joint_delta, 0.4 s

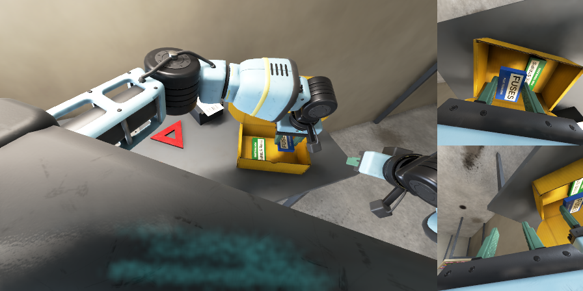R joints 44 48 -36 133 34 -95 52, 449 -251 171, 58 1 -82, -1 100 0, 50. L joints 96 -3 -98 68 78 -79 87, 507 -62 106, 14 4 -99, -25 97 0, 49. Torso joints 494. Base. Head 21 56. Camera 112 24 585, 52 20 -83, 35 -94 0

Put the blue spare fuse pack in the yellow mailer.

R499501501500501501500500 L421449476387451563459498 B500500500
